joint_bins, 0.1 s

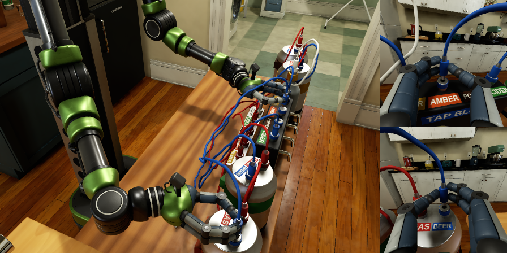R joints 40 25 54 90 -79 -14, 708 -484 257, 100 0 0, 0 -100 6, 11, tips 0 -14 143, 12 15 146, -12 14 146. L joints -8 10 68 101 -45 -17, 715 43 220, 98 -21 0, -21 -98 -1, 11, tips 0 14 142, 12 -13 146, -12 -13 146. Torso joints 745. Base. Camera 760 -804 747, -31 71 -63, 92 40 0

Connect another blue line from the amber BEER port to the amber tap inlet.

128 129 125 129 128 126 0 128 128 128 128 128 128 128 128 128 128 129 125 130 127 125 0 128 128 128 128 128 128 128 128 128 128 128 128 128
